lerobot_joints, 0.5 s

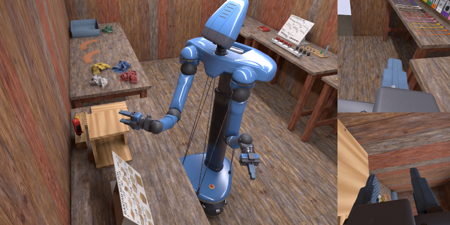R joints -26 50 70 -92 -94 -30, 695 -160 410, 37 -93 0, 0 0 100, 50. L joints 47 -4 142 1 -64 -1, 401 554 275, 67 69 -27, 72 -70 0, 0. Torso joints 584. Base. Camera 1299 859 1300, -56 -58 -60, -73 68 2
{"right_j1.pos": -26.2, "right_j2.pos": 49.9, "right_j3.pos": 70.5, "right_j4.pos": -92.1, "right_j5.pos": -94.0, "right_j6.pos": -30.1, "right_grip.pos": 53, "left_j1.pos": 47.1, "left_j2.pos": -4.1, "left_j3.pos": 142.1, "left_j4.pos": 1.4, "left_j5.pos": -63.5, "left_j6.pos": -1.1, "left_grip.pos": 0, "t1.pos": 584.0, "forward.pos": 0.0, "left.pos": 0.0, "turn_left.pos": 0.0}

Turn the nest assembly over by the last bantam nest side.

{"right_j1.pos": -26.7, "right_j2.pos": 48.6, "right_j3.pos": 67.1, "right_j4.pos": -91.2, "right_j5.pos": -94.5, "right_j6.pos": -25.0, "right_grip.pos": 53, "left_j1.pos": 47.0, "left_j2.pos": -4.0, "left_j3.pos": 142.1, "left_j4.pos": 1.3, "left_j5.pos": -63.5, "left_j6.pos": -1.0, "left_grip.pos": 0, "t1.pos": 584.0, "forward.pos": 0.2, "left.pos": -0.2, "turn_left.pos": 0.0}
